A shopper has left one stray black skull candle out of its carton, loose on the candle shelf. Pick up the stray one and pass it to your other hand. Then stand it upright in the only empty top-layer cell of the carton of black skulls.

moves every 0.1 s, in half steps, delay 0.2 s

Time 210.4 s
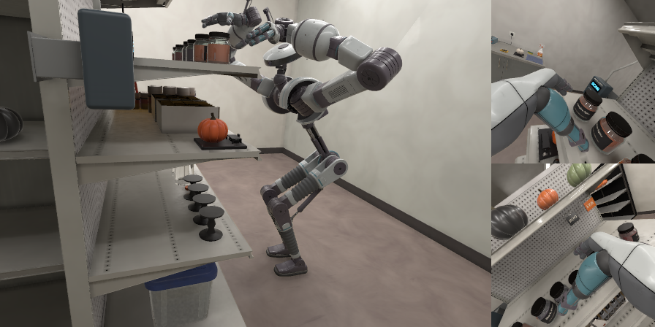C517 R458446666465539415408500538119t521486652i530630654m506630655e463489788 L498478542419549467469512594119t521513652i530370654m506370654e616494519

hold
Li499500500m500502500
Li497500500m500524498
L500500500i494500500m500554482
Li493500499m502567454
Lm503549448
Lm502522462
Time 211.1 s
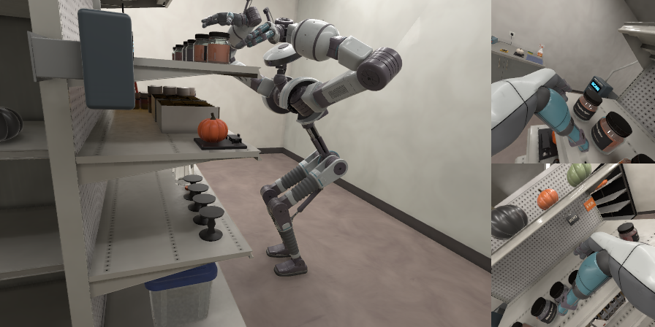C517 R458446666465539415408500538119t521486652i530630654m506630655e463489788 L498478542419549467469512594095t521514652i524372653m506424636e616494519

hold
Lm500502492
Rt505500500i500499500 Lm500500494
Rt517505501i500501500
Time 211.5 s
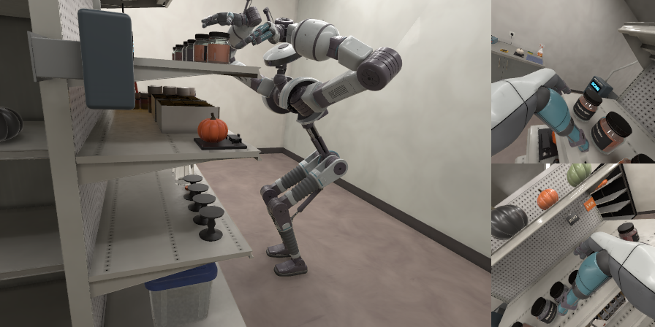C517 R458446666465539415408500538119t521486652i530630654m506630655e463489788 L498478542419549467469512594083t521514652i522375654m508446597e616494519

Rt517517503i500485504
Rt513527504i500483504
Rt509526502i500483504
Rt508520500
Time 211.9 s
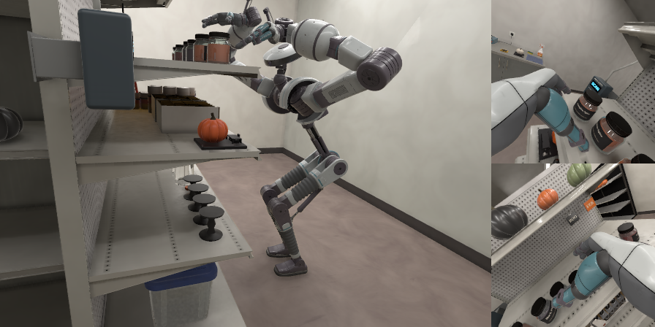C517 R458446666465539415408500538102t538501655i530618657m506630655e463489788 L498478542419549467469512594083t521514652i522375654m508445593e616494519

Rt508514498i500494500
Rt507511497i500498500
Rt507508497i500498500
Rt507506498i500495500
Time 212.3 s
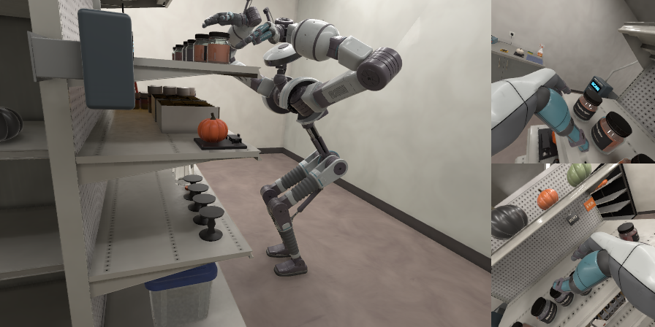C517 R458446666465539415408500538075t548523654i530608658m506630655e463489788 L498478542419549467469512594083t521514652i522375654m508445593e616494519

Rt507503498i500496500
Rt507502498i500496500
Rt506501498i500496499
Li499501500
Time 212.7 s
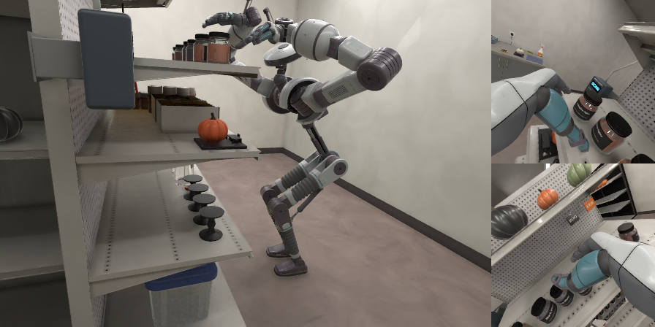C517 R458446666465539415408500538067t557529651i530604658m506630655e463489788 L498478542419549467469512594083t521514652i522375654m508445593e616494519

R503506502500498500500i500496499 L501496496497502498500t500497501i499504500e510500503
R505516507500492500500i500495499 L505490491493506492500t500493501i500507500e529496512
R511528511502486497500i500494499 L510482485485512486500t500490501i500507499e551500519
R519540518504480495500i500494499 L516478480480518480500t500489501i500507499e566510523
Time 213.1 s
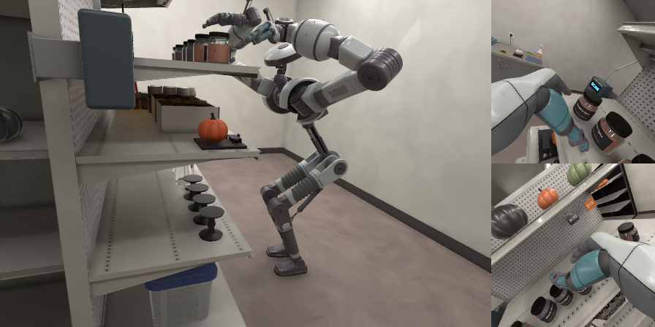C517 R458448667467539414407500536064t561530650i530598657m506630655e463490790 L498478541419550468471515595077t522511653i521381656m508445593e619494520

R528548519503478492500i500495498 L523482474480522477500t500490500i500507499e557534514
R530554516504476488500i500496498 L528488471480522477500t500489500i500508500e545552505
R531554512505478487500 L529496472480524477500t500489500i500510500e557550514
R533554510505478487500i500499500 L533506475481524475500t500489500i500505500e566540526
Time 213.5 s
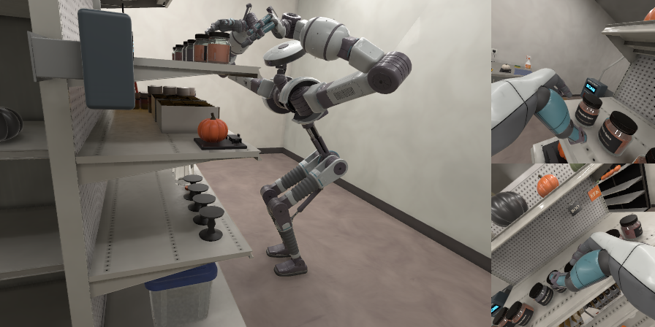C517 R464457670482543411403504522060t561530650i530591655m506630655e464500797 L503474536424558472489531594058t522497653i522391655m508445593e630500523

R535554510504478485500 L540514478483524474500t500496500i500505500
R536554513504478485500 L543524481485524473500t500497500
R532556507504478485500 L545540482487526475500t500497500
R529556505504478488500 L545552482490528477500t500498500i500503500
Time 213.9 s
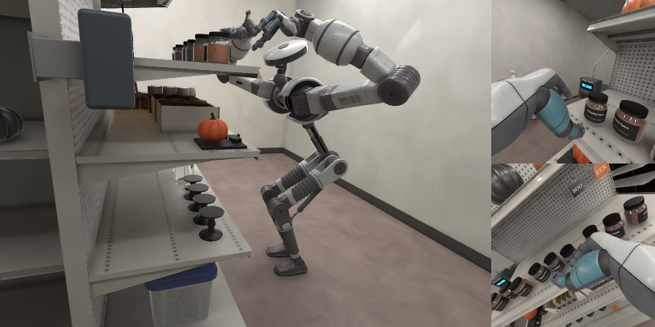C517 R472469673500546411401513507060t561530650i530590655m506630655e466510804 L510478532431569477512542590046t522489653i522398655m508445593e644509528

R528558504503478490500 L545564485492530478500t500491500i501509500m500501497
R525558504503476490500 L543576488493532477500t500499500i499500500m500501500
R522560502505476491500 L539586490493534479500i500497500m500500501
R516560500503476492500 L531594489494534482500e555578550
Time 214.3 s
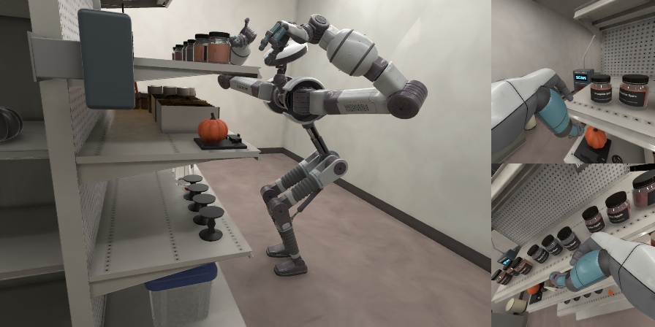C517 R479481674518547413403521492060t561530650i530590655m506630655e469521809 L520491529439578487538544581037t522483653i522404655m508446591e660523539

R514562495502476494500 L523602490494536485500i500498500e543578546
R512562494501474496500 L515606491494536488500e534576542
R509562492501474496500 L506606492493536489500e524570534
R506562489500474497500 L498606496492538491500e515564527
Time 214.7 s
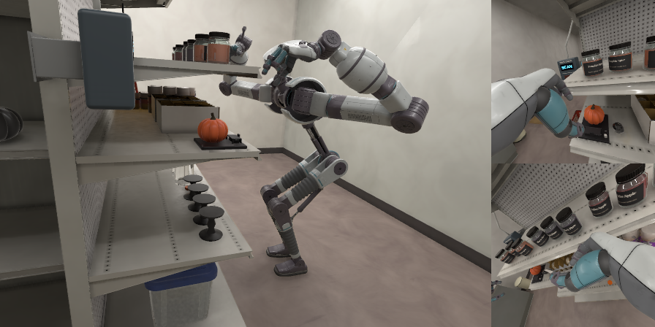C517 R483493673534547419406526475060t561530650i530590655m506630655e471533813 L525512528445584498562542566043t522485653i521399655m508445593e669539549

R500564484501474498500e504558501 L488606499491538493500e509560517
R496566482501476498500 L482604501490536497500
R494564478498476499500 L471594505487536497500e493544499
R493568474496476499500 L461586510484536498500e480536484
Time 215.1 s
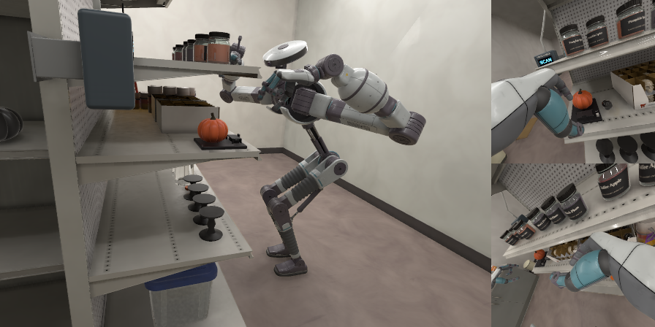C517 R484506671549547426413527459060t561530650i530590655m506630655e472545813 L523534528449586506579543544043t522485653i521399655m508445593e672552553

R487566472493478502500 L445570518478532498500e472504471
R485566468493482505500 L432552525474528497500e468482457
R486564466491484508500 L423528536470524497500
R487562462490486510500 L412504541467520497500
